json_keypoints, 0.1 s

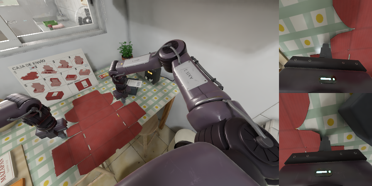R 579 -217 15, 0 0 -100, 7 -100 0, 0. L 547 178 16, 0 0 -100, -13 -99 0, 0. Base. Camera 124 -45 591, 57 -39 -72, -56 -83 0
{"right": {"points": [578.9, -217.3, 135.0, 578.3, -207.5, 15.0, 579.8, -227.4, 15.1]}, "left": {"points": [547.5, 178.5, 135.6, 545.8, 168.5, 15.6, 548.5, 188.3, 15.6]}, "base": [0.0, 0.0, 0.000]}

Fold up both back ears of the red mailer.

{"right": {"points": [578.1, -209.5, 140.6, 577.7, -195.5, 21.0, 579.1, -215.4, 20.3]}, "left": {"points": [547.4, 169.9, 141.2, 546.7, 155.9, 21.6, 549.4, 175.9, 20.9]}, "base": [-0.1, 0.1, 0.000]}
